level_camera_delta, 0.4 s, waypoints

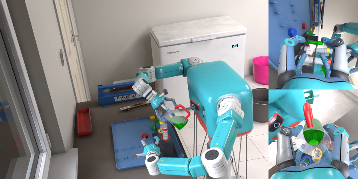R 93 909 1412, 68 69 -27, -73 59 -34, 73, tips 0 -42 123, 43 0 123, 0 44 123, -45 0 123. L -31 1030 1332, -5 17 98, -71 -70 9, 59, tips 0 36 124, 37 0 123, 0 -37 123, -37 0 123. Base. Camera 1134, -5 47 88, 99 11 0

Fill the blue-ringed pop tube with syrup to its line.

R495497502495500486485t500521495i470500492m500470492r530500492 L500500500500500500499t500500500i500500500m500500500r500500500 B500500500
